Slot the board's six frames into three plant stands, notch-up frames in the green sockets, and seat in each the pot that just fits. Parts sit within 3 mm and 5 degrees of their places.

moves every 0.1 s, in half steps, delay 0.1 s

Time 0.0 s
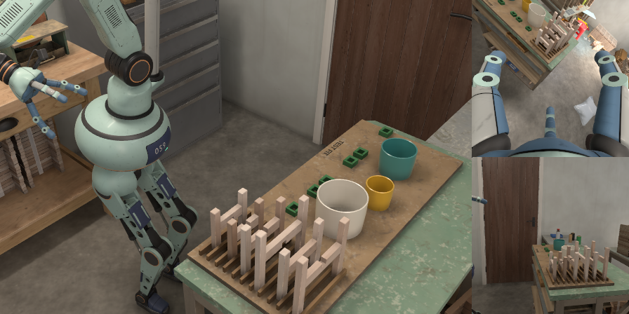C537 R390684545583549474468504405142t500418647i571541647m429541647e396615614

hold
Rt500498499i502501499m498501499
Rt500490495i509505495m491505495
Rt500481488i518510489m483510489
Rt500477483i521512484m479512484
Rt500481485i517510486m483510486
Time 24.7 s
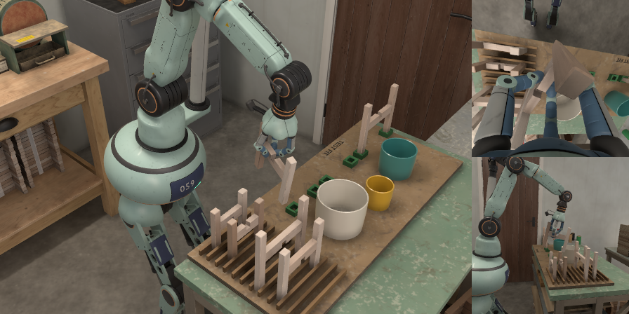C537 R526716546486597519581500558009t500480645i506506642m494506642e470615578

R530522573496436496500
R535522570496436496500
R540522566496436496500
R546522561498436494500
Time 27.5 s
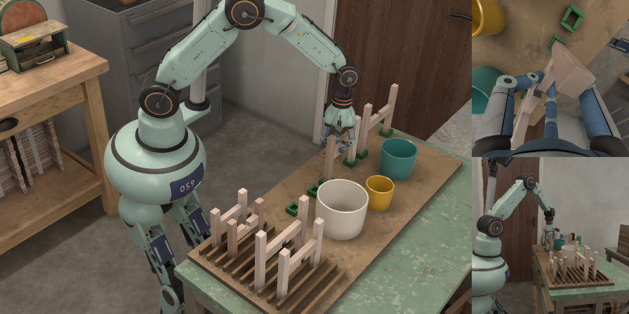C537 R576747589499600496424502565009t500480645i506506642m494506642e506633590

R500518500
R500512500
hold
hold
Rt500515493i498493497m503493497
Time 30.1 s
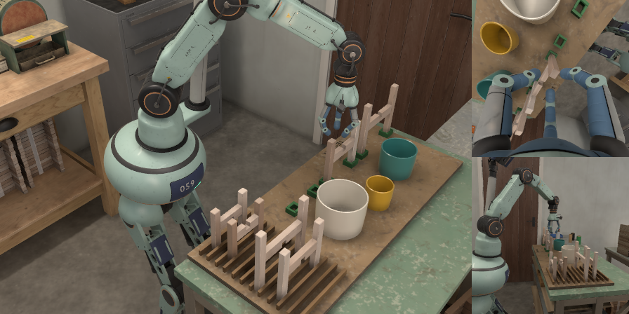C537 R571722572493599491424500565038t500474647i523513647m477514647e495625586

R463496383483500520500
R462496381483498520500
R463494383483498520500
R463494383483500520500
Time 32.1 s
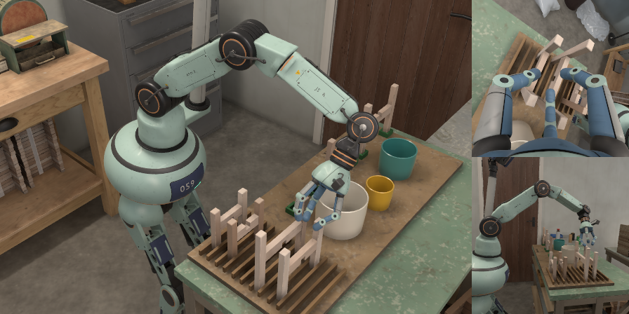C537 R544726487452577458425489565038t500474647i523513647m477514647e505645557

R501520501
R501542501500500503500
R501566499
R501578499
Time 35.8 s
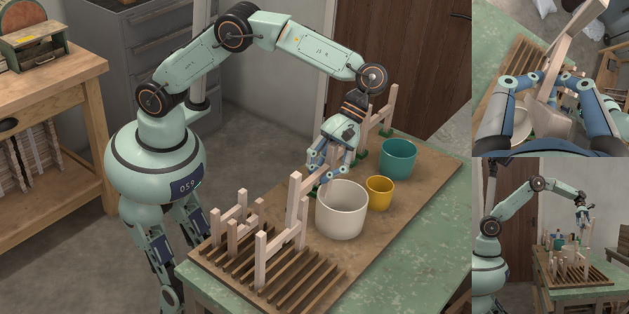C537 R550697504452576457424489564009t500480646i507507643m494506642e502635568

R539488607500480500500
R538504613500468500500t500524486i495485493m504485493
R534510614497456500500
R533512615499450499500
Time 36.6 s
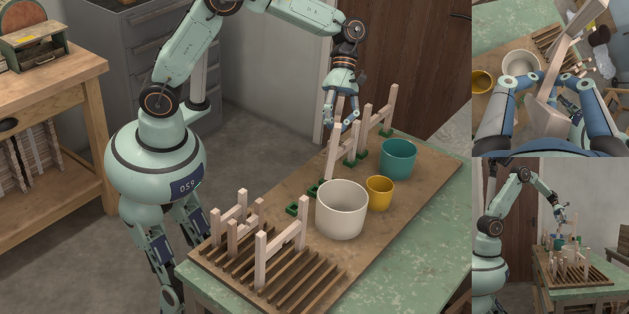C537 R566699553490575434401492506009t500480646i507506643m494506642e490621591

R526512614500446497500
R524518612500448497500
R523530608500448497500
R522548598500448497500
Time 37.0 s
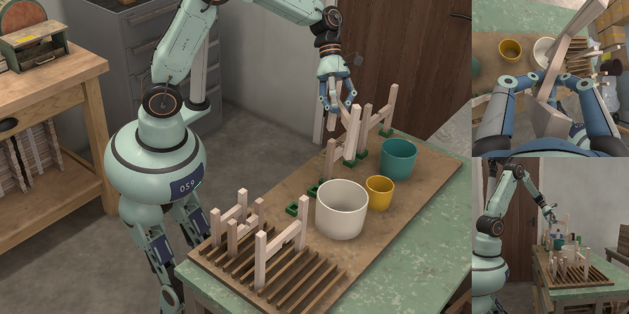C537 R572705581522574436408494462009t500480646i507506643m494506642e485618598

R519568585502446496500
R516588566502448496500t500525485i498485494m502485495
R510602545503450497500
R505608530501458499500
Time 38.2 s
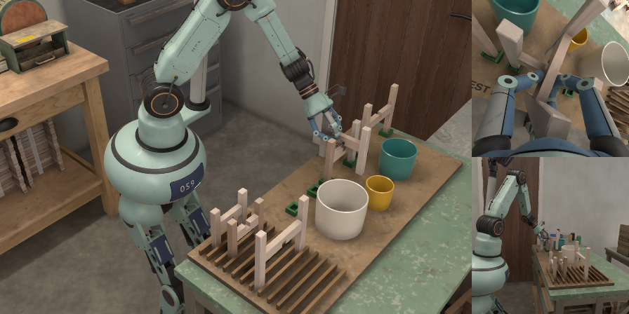C537 R576742596551573455436497423009t500480646i507506643m494506642e497625604

hold
hold
R500500500
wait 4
R497502500
R494506500497500500500
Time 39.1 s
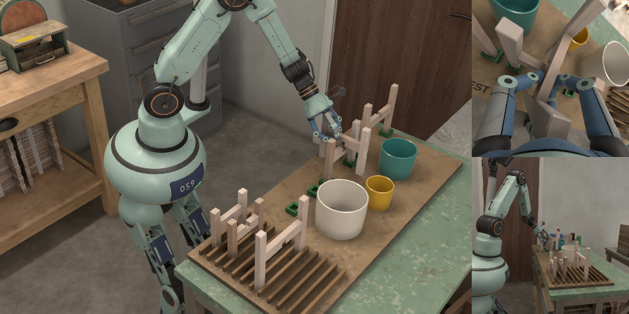C537 R576743596551573455436497423009t500480646i507506643m494506642e497625604

R497516500
R500526500
R500532500
R500534500
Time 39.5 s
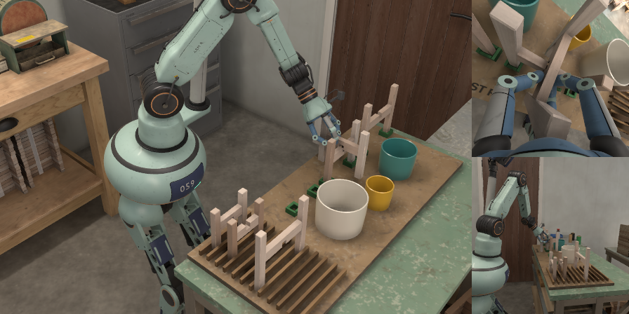C537 R575748596551573454436496423009t500480646i507506643m494506642e501628605

R500526500
R500518500
R500508500
hold
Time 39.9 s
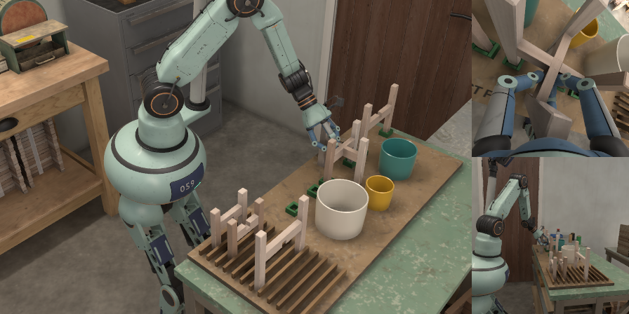C537 R575752596551573454436496423009t500480646i507506643m494506642e504630606

hold
Rt500514494i497495498m502495498
Rt500500501i499500500m501500500
Rt500498500i502501500m498501500
R497502500t500500499i501499500m499500500
R496500504t500499499i502500500m497500500
R491500508t500501500i500499500m499499500
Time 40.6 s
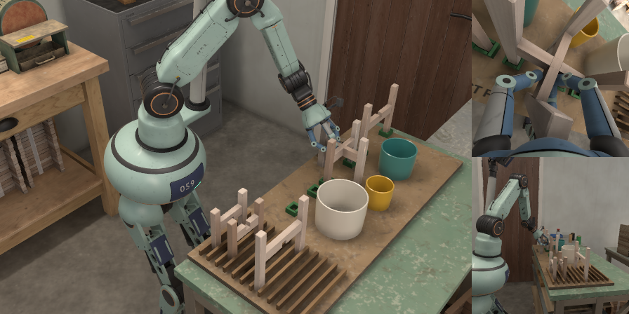C537 R575752596551573454436496423014t500477646i509508643m493507642e503630606

R490500509t500494500i511505501m488505502
R493500507t500492500i515506502m485506503
R496500504t500493500i514506503m486506503
Rt500501500i507503502m493503502
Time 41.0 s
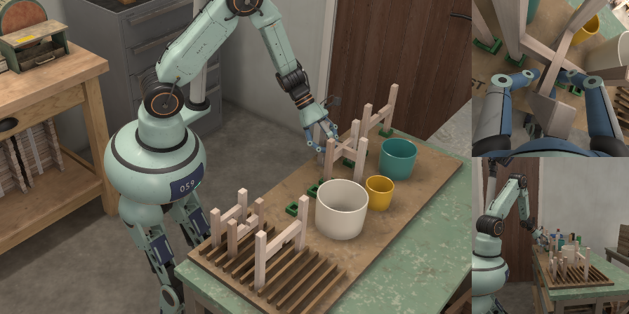C537 R573752598551573454436496423036t500470646i521513645m480512645e503630607

Rt500503500
Rm499500501
R500496500i501500501
R500480500
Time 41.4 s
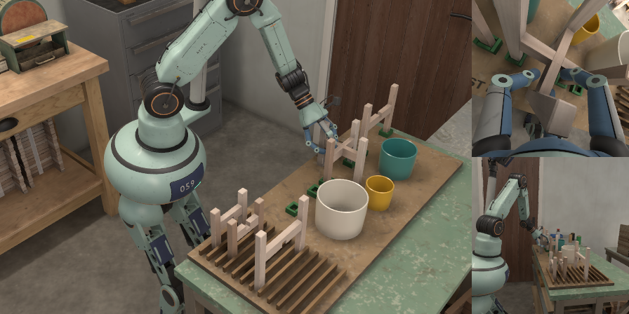C537 R573752598551573454436496423038t500473646i523514646m477513646e503630607

R500458500
R499430499500502500500
R495412494500504500500
R483416478501514501500
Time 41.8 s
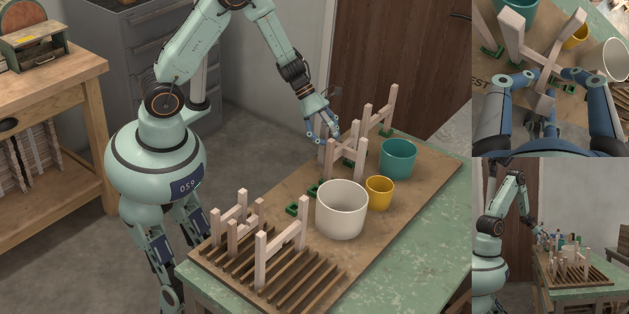C537 R573738597550573453435496424038t500473646i524514647m477513646e493623604

R469430458501526501500
R452452436501538499500
R437470420501550499500
R430484409501556499500
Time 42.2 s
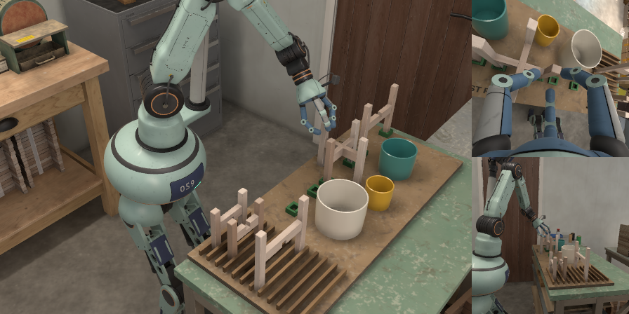C537 R563726584537574443417498444038t500473646i524514647m477513646e482617599

R428492406503558500500
R428496406501558501500
R428498406500560500500
R429500405501560499500
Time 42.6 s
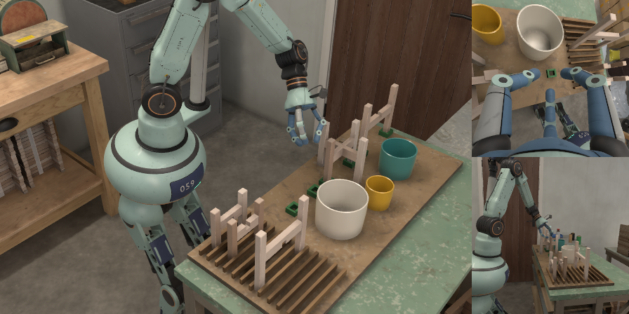C537 R546725564510575434401499484038t500473646i524514647m477513646e479616593

R429498405501558499500
R429498405501558501500
R428498403501558501500
R428500403500558500500
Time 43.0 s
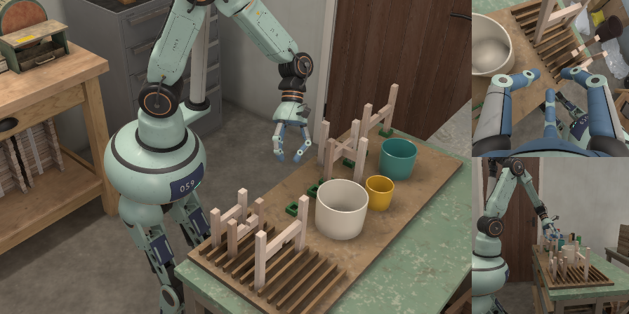C537 R530724543482576438403499526038t500473646i524514647m477513646e478616587

R428500403500558500500
R429500405500552500500
R435502411500542500500
R450510435500528500500
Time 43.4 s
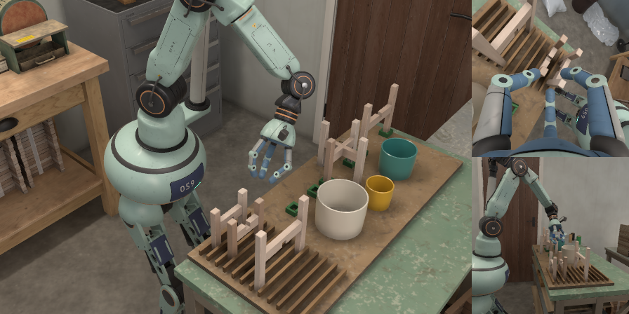C537 R515724523461577450420499560038t500473646i524514647m477513646e478617579

R464520457500514500500
R483528478499504501500
R495532491
R500526500
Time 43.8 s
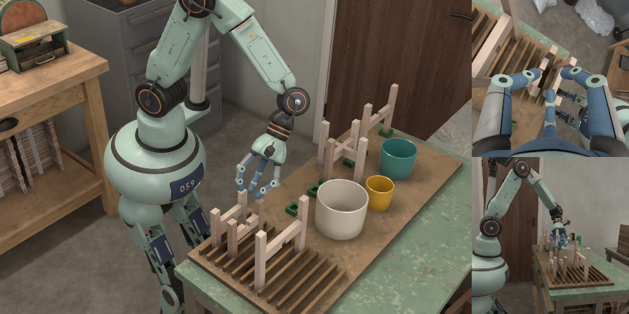C537 R510730517458577453424499565038t500473646i524514647m477513646e481620575

R500516500
hold
hold
hold
R501518501499502499500
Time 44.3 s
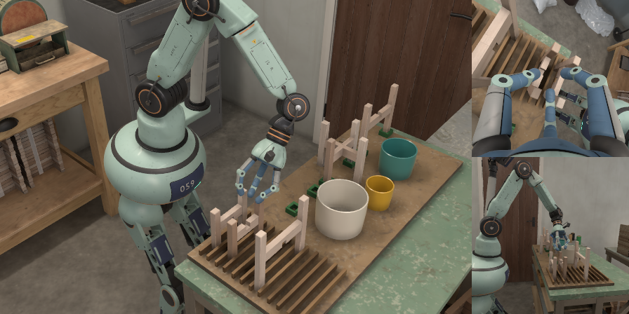C537 R510732517458577452424499565038t500473646i524514647m477513646e482620575

R503540500
R503560500
R503574500
R500574500
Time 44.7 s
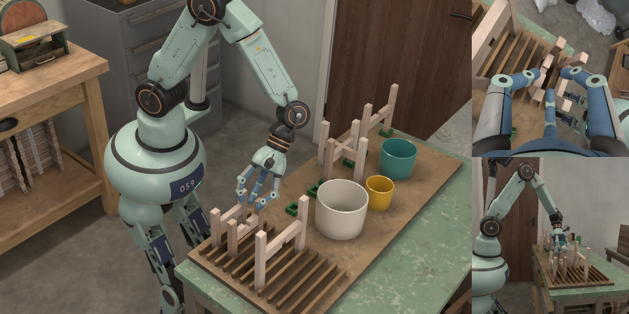C537 R510742518458577452425499566038t500473646i524514647m477513646e490626571

R500564500t500504500i496498500m503498500
R500546500t500505498i493496497m507496497
R500532500t500503500i497498500m503499500
R500516500t500505498i492496497m507496497
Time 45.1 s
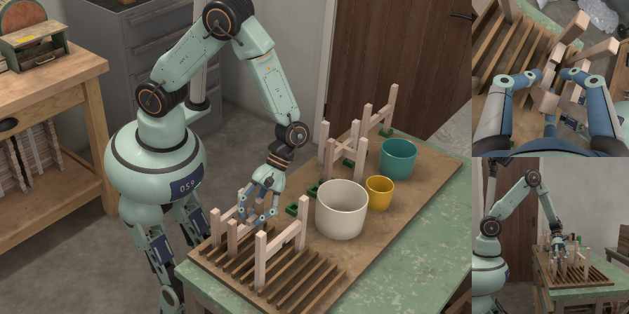C537 R510754518458577452425499566029t500477645i520511646m481511645e496631567

Rt500500501i501501501m499501501
Rt500504499i494497498m505497498
Rt500506498i493496497m507495497
Rt500513494i484490491m516490491
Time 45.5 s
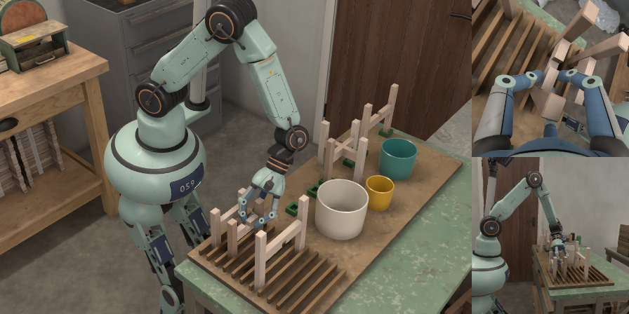C537 R510756518458577452425499566023t500479645i516509645m484510645e497632567

R500498500t500518491i480488487m520488487
R500488500t500518491i484488490m516489490
R500476500t500520490i490489493m510489493
R499464501i492488494m508488494
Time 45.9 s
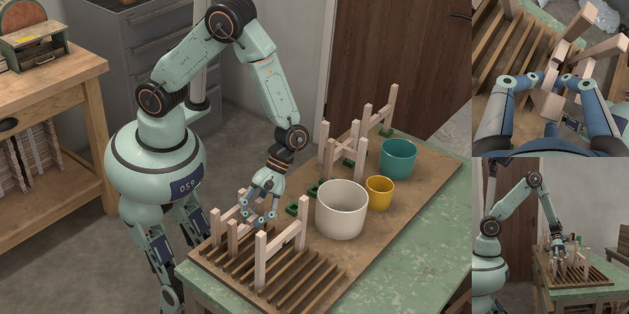C537 R510754517458577452425499566010t500481645i506507641m494507641e495630568

R499458501i492487493
R500464500t500518491i487489490m513489490
R500474500
R500484500
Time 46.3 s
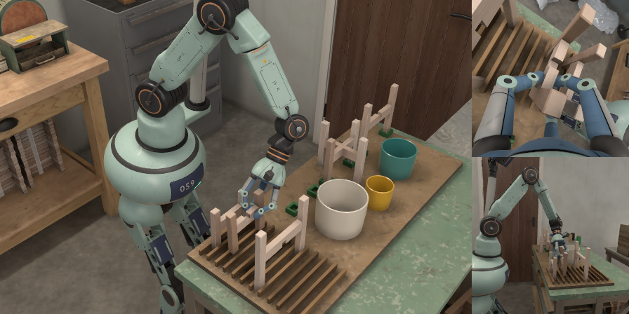C537 R510746518458577452425500566009t500481645i506507642m494507641e490626570

hold
hold
hold
R501480499
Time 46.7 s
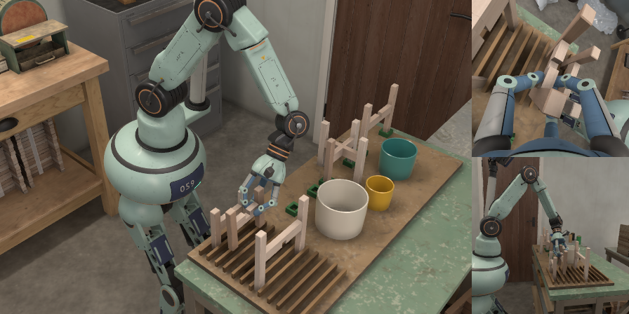C537 R510745518458577452425499566009t500481645i506507642m494507641e490626570

R501454499499502501500
R503426503499508501500
R507410505500518500500
R515416511500538500500
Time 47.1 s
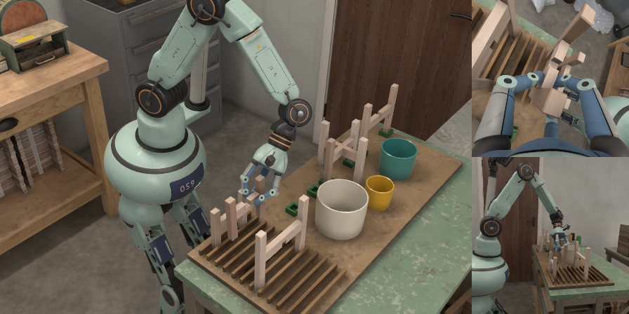C537 R511728518453577457432500573009t500481645i506507642m494507641e483621574

R525438516499556501500
R534456521498564504500
R535466525500566503500
R534474526500564503500
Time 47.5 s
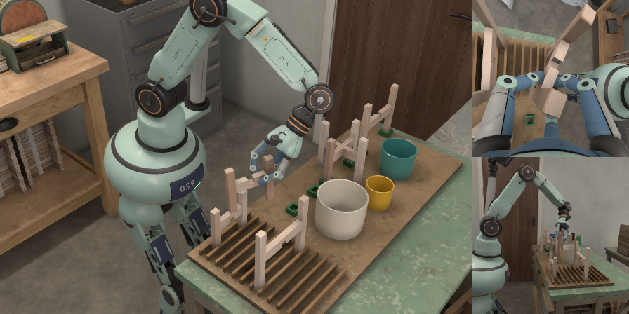C537 R517719523439576479467500594009t500481645i506507642m494507641e489625571

R534478526500566503500
R537484526500566503500
R537486526500564503500
R534490526500562503500
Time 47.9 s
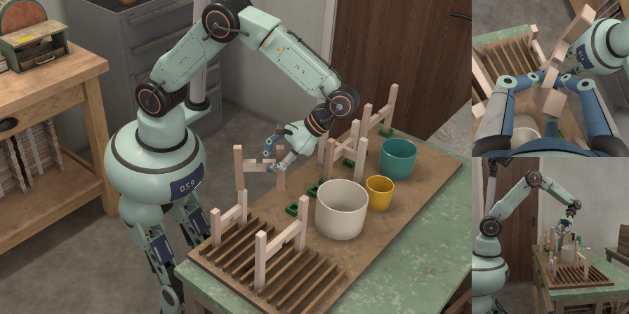C537 R525715530435575510515500599009t500481645i506507642m494507641e496633565

R531492526500560503500
R532494527501560501500
R532496525501558501500
R534500526501560501500
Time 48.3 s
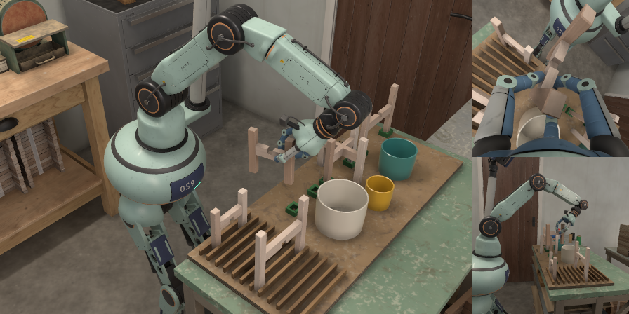C537 R533713538447574541561500579009t500481645i506507642m494507641e499637559

R534506529501564501500
R532512530500566500500
R531520529500564500500
R528528526503566500500
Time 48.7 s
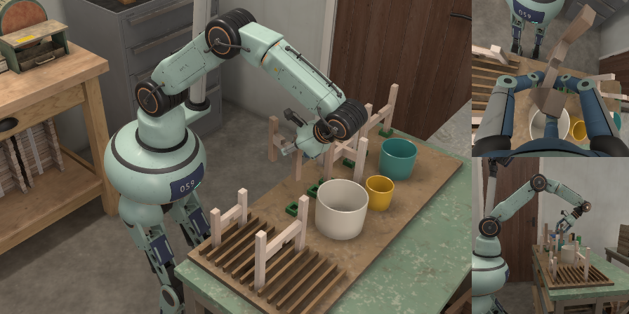C537 R540716544468574559588501547009t500481645i506507642m494507641e496637556

R524534524503566500500
R519540521500566500500
R515544516500566500500i488488490m512488490
R510548515501568499500
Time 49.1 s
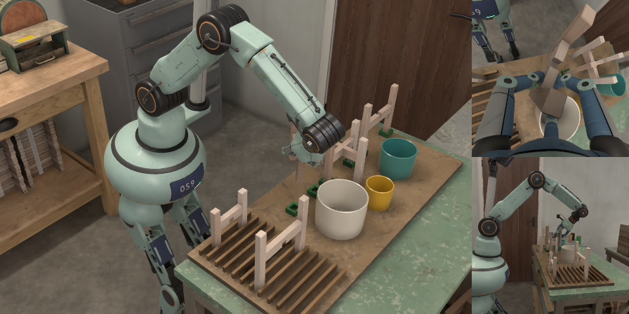C537 R546724549499572569600501500009t500481645i506507642m494507641e490633556

R506552510501566499500
R502554509500564500500
R502558509500564500500
R501562507500556500500
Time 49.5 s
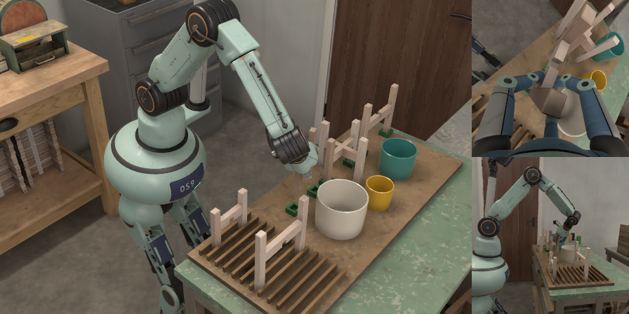C537 R548735551532572562588501453009t500481645i506507642m494507641e485629557

R498566504500544500500
R497558503500526500500
R497542500
R497526500
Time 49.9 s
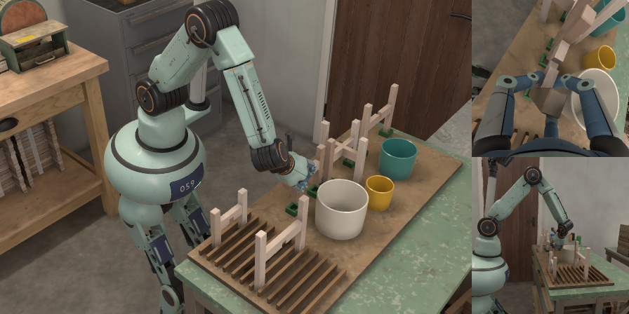C537 R548747551544571554576502435009t500481645i506507642m494507641e486631555

R500514500
hold
R500502500
hold
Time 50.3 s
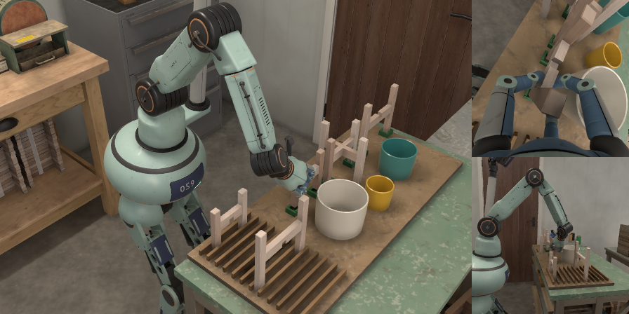C537 R548749551544572554576502435009t500481645i506507642m494507641e487632554

hold
R499502501499498499500
R497504500497498497500
R497512500
R500520500
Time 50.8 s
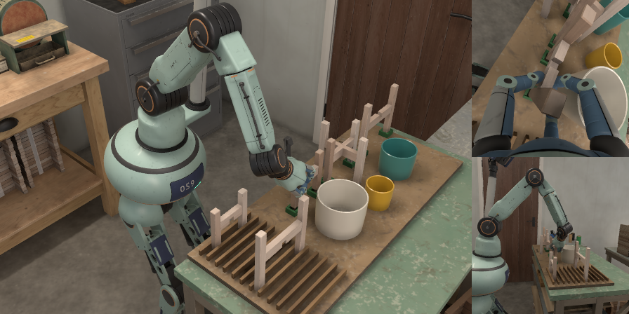C537 R548751551545572553577500436009t500481645i506507642m494507641e487633553

R500524500
R500522500
R500518500
R500512500
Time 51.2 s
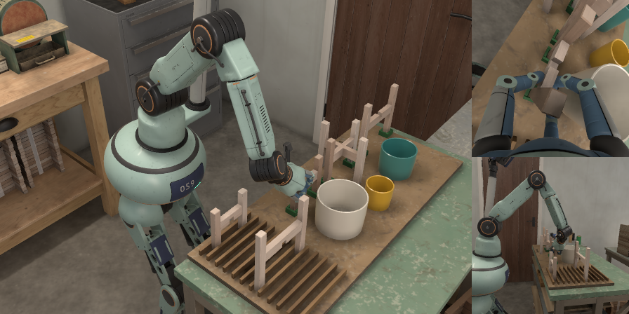C537 R548756551545572554577500436009t500481645i506507642m494507641e489635551

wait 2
Rt500510496i494493495m506494496
R500502500t500501500i499500500m501500500
Rt500498500i502501500m498501500
Rt500496500i503502500m496502500
Rt500494500i509504502m491503502
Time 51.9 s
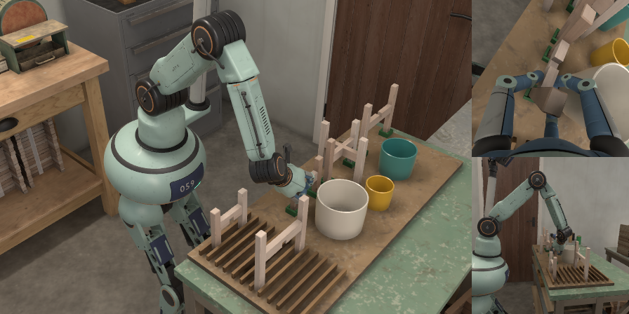C537 R548756551545572554577500436013t500478646i507508642m493508642e489636551

Rt500493500i513505503m488504503
Rt500497501i512504504m489504504
Ri508502503m492503503
Ri505501502m495502502
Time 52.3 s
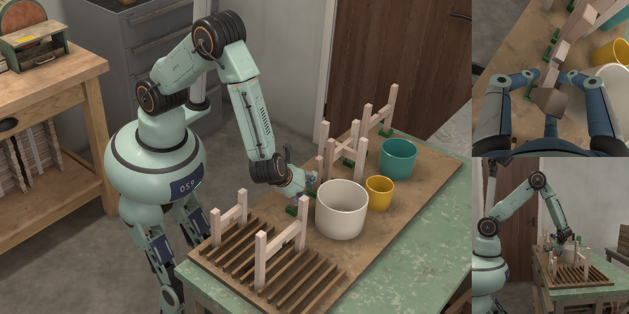C537 R548756551545572554577500436033t500472646i519513645m481512645e489636551

hold
R500496500m498500501
R500478500
R499456499499500501500
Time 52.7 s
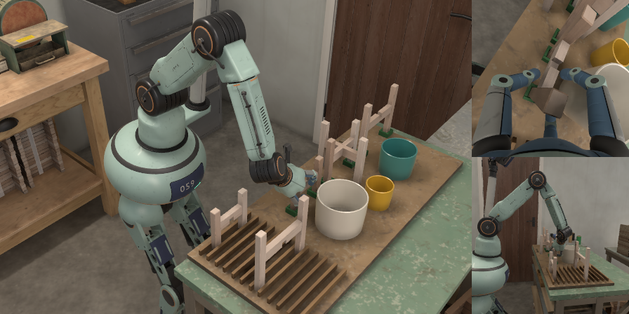C537 R548754551545572554577500436037t500473647i523513647m477513647e488635552

R498426494494500505500
R495402486491500508500
R490392471488500511500
R483394454484500515500
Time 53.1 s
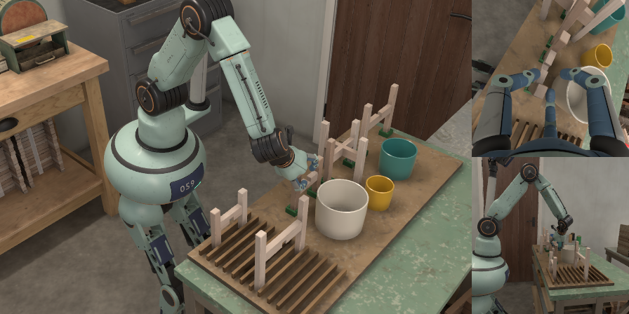C537 R547735547541577548577500436038t500473647i523513647m477513647e479624562

R476410433482500516500
R470424415482500516500
R466444402482500516500
R464460393481500517500
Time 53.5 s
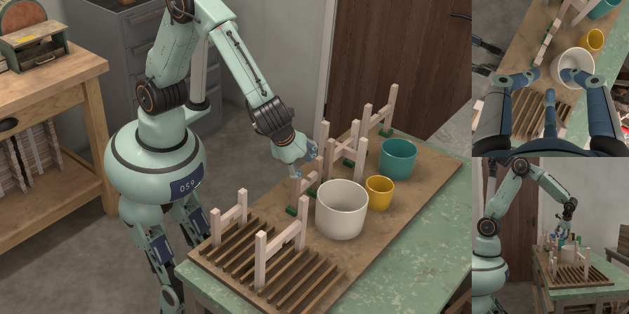C537 R540718530532587537577499436038t500473647i523513647m477513647e473619566

R461476390481500517500
R460486388482500516500
R460490388482502516500
R460494388482502516500
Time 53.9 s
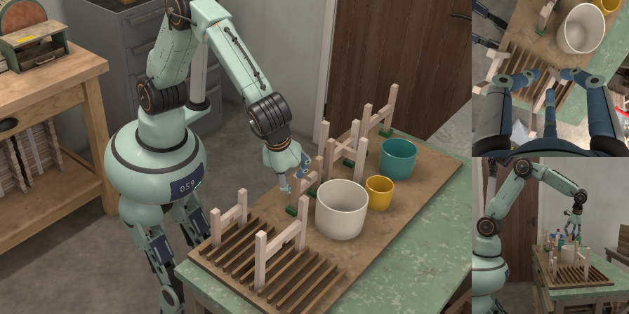C537 R531714505521595524576500435038t500473647i523513647m477513647e473623559

R463496391482500516500
R465498397485500513500
R472508420488500508500
R481520448
